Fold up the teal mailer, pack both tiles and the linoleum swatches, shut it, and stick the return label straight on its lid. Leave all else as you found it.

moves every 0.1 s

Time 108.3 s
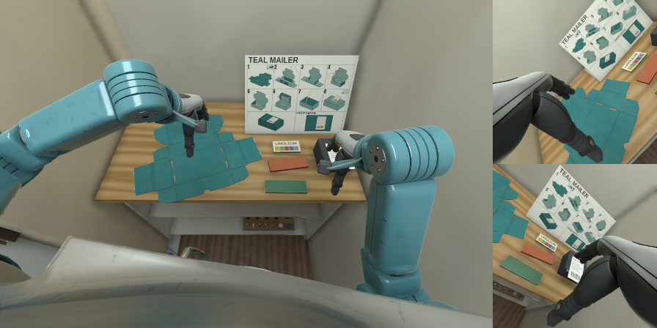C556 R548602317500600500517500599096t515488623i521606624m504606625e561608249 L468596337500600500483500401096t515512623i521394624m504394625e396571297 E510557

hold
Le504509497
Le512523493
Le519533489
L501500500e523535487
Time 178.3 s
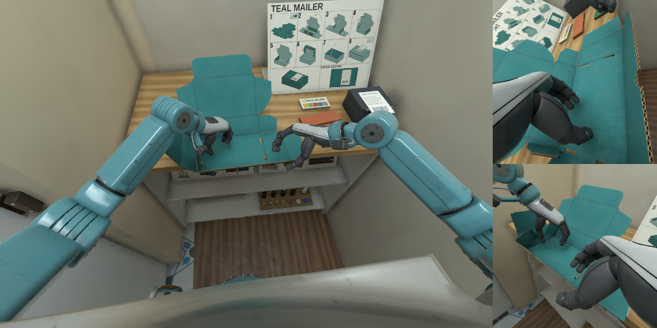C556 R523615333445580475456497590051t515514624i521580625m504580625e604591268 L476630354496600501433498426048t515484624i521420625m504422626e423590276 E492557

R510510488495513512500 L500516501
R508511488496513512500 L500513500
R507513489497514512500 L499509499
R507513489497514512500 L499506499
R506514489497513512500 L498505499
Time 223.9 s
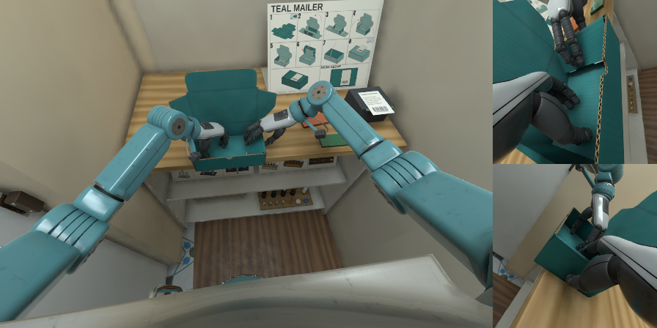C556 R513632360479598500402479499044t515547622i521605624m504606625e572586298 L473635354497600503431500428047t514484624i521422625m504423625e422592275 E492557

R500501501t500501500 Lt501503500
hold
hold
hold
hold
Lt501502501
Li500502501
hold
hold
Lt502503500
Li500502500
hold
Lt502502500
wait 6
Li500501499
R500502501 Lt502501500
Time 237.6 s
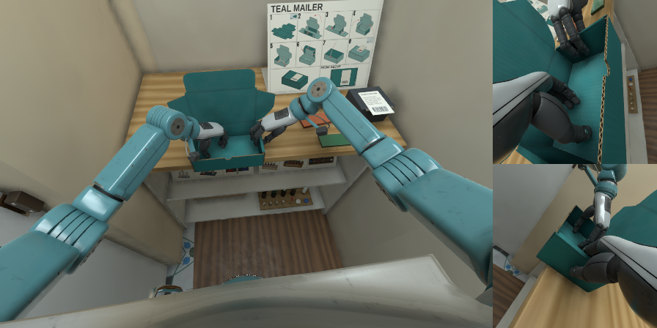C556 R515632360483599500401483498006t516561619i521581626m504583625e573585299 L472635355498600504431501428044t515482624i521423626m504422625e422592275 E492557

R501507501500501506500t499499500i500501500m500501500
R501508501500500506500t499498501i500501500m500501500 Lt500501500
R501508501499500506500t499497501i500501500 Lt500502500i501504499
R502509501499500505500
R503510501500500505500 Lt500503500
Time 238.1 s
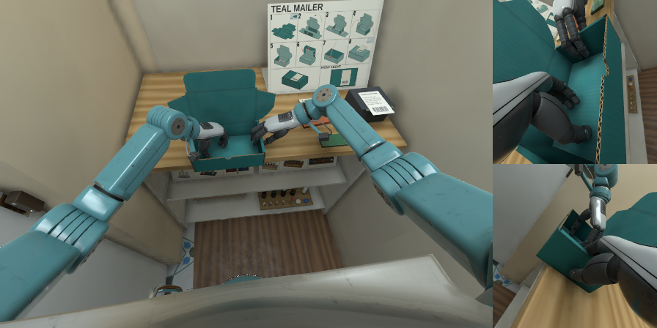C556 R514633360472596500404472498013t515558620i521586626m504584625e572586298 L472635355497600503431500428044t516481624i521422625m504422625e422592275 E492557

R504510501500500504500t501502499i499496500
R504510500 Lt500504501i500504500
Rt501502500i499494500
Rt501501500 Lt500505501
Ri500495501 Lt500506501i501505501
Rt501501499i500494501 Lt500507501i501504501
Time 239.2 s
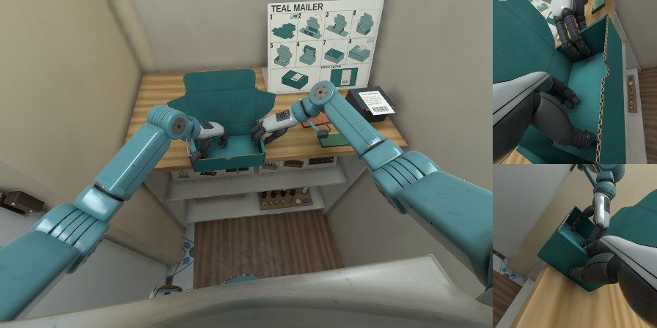C556 R515632359483598499402483498006t516561620i521580625m504582624e573585298 L473635354497600503431500427055t515492625i521423625m504420625e422592275 E492557

R497489500500500489500 L501498500498500501500t500495499i500498500
R498490500500501493500 L501486499
R499495500500500497500 L500470498t500498500i501496501
R500500500500500499500t501509495i500495500 L499458498i500498500
R500501500 L499456498
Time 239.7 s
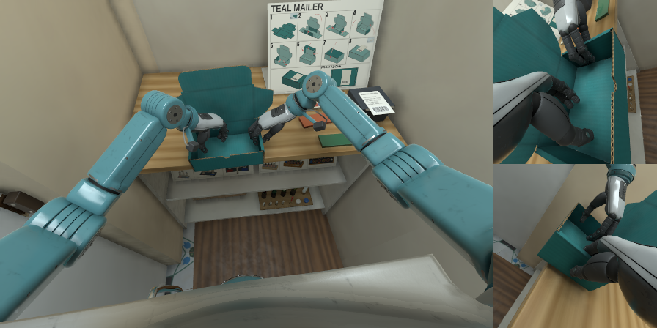C556 R514629359493600500400493499005t515561620i521580626m504583625e573583300 L473623354496600501432498427052t515487624i522420626m504420625e421589277 E492557

R508501500 L494464492500494500500
R519500501 L487475486500486499500
R525500502 L483484481499482498500
R526500503 L482486480499481498500
R527501503500501500500t501508495 L482486480499481498500
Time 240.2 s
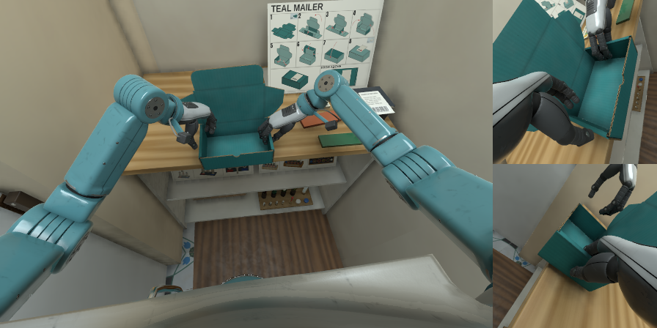C556 R523629360493600500400493499005t515561619i521581626m504583625e578583299 L466610346498600500450499413052t515487625i521420625m504420625e415591273 E492557

R527501502 L482486480499481498500
R519501501 L488490486500486499500
R509500501t501508496 L495496494
hold
L500500501499500500500
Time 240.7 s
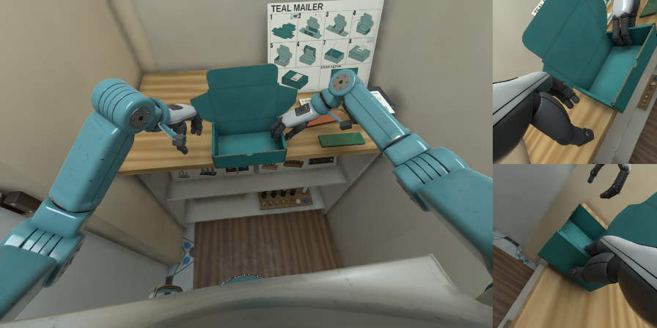C556 R531629361493600500400493500006t515561619i521580626m504582625e581582298 L461606340500600500468500405052t515487625i521420625m504420625e413593269 E492557

L500500500
hold
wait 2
R499501499 L500500499
R500502499
L500500499
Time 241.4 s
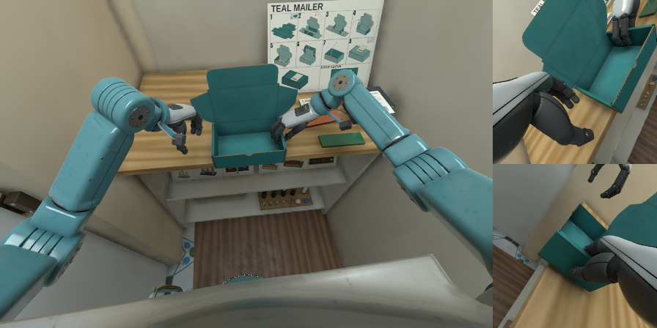C556 R531629361493600500400493500006t515561620i521580626m504582625e581582298 L461606340500600500468500405052t515487625i521420625m504420625e413593269 E492557

hold
R500500500
hold
B502499500
B511495500
Rt500508496 B525489500
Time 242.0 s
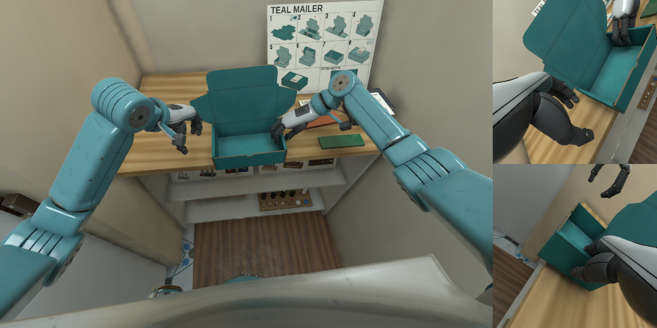C556 R531629361493600500400493500006t515561620i521580626m504582625e581583297 L461605340500600500468500405052t515487625i521420625m504420625e413593269 E492557

L501502503 B537484499
B541482499
Rt502508496i500496500m500496499 B536484500
B523490500
hold
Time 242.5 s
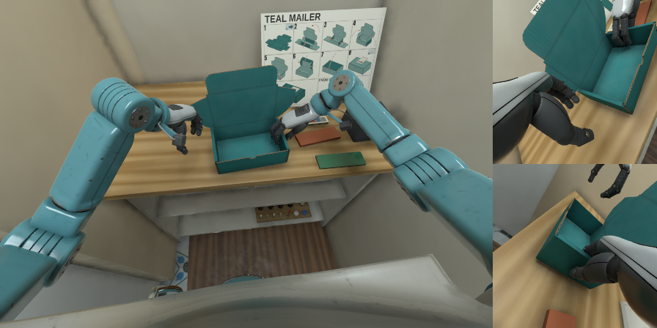C557 R531630360493600499400493500006t514560620i521579626m504583625e581582296 L461606340500600499468499405052t515487625i521420625m504420625e412593268 E492557

hold
hold
hold
hold
hold
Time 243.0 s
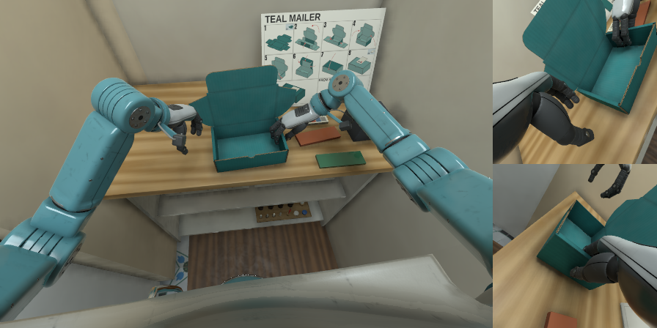C557 R531630360493600500400493500006t515560620i521580626m504583625e581582297 L461606340500600500468500405052t515487625i521420625m504420625e413593269 E492557

hold
Rt502507496i500497499
Rt500494502i500503501m500499500
Rt498474507i500510501m500507501
Rt495444507i500521500m500513502
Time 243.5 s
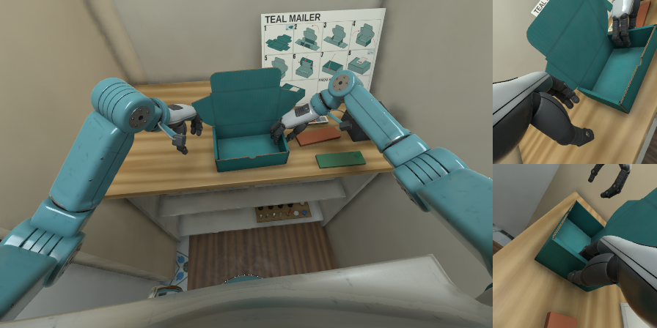C556 R531630360493600500400493500016t514553622i521584627m504584625e581582298 L461606340500600500468500405052t515487625i521420625m504420625e413593269 E492557

Rt501442503i500522498m500517501
Rt503452496i500514497m500517499
Rt503474495i500506498
hold
hold
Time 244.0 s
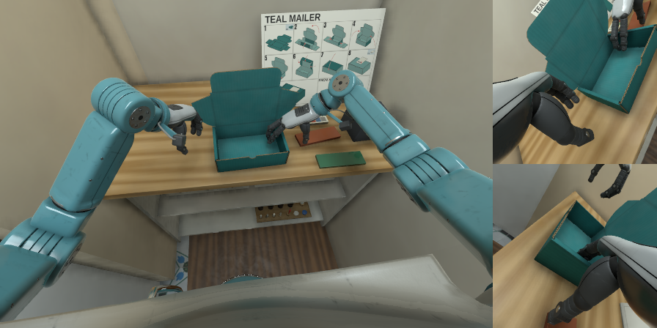C556 R531630361493600500400493500096t515489623i521606624m504606625e581582298 L461606340500600500468500405052t515487625i521420625m504420625e413593269 E492557

hold
R493489499500500506500t500509501i500492501m500495500
R486477499500500511500i500491501m500494500
R486468499500500505500t500508501i500492500m500494500
R490466499500501496500i500497500m500494500
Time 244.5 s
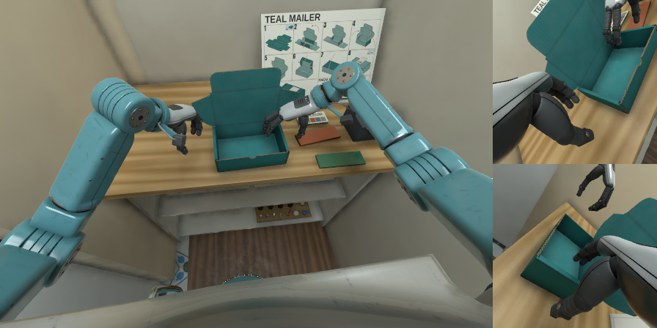C556 R526620360486599500401486500086t515497624i521596625m504600625e582582298 L461606340500600500468500405052t515487625i521420625m504420625e413593269 E492557

R498471497500507492500
R506480494499514493500
R510487492498517495500
R511490491499518498500
R511491491499519499500
